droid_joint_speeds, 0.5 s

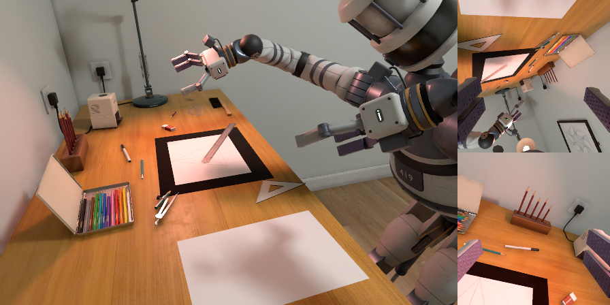R joints 144 82 90 115 53 57 26, 560 -403 982, 94 -11 -32, 3 -92 39, 120. L joints 149 73 101 142 97 53 9, 375 104 962, 58 -63 -51, 81 46 36, 120. Torso joints 310. Camera 633 573 1201, -19 -88 -43, -97 24 -6

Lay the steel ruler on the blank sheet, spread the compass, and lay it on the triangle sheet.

[0.09, -0.08, -0.17, -0.22, 0.58, 0.79, -1.33, 0.00, 0.00, 0.00, 0.00, 0.00, 0.00, 0.00, 0.00, 0.00, 0.000]
